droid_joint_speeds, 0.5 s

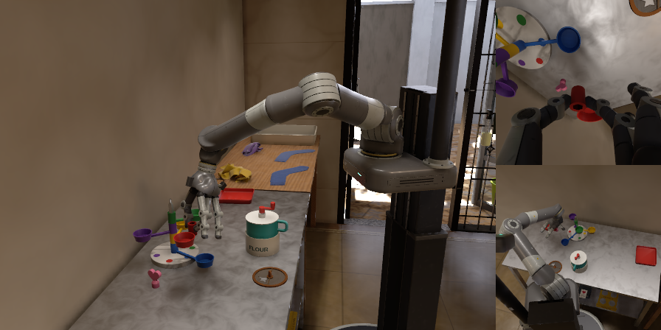R joints -42 66 -63 98 -68 -72 18, 712 50 211, 30 21 -93, -57 82 0, 20, tips 0 -23 175, 30 96 176, 0 20 177, -30 99 175. Torso joints 913. Base. Camera 708 1321 802, -13 -94 -30, -99 15 -2

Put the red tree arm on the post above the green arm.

[0.54, -0.10, -0.06, -0.53, -0.19, -0.47, 0.07, 0.97, 0.000, 0.000, 0.000, 0.000, 0.000, 0.000, 0.000, 0.000, 0.000, 0.000, 0.000, 0.000, 0.000, 0.000, 0.000, 0.000]
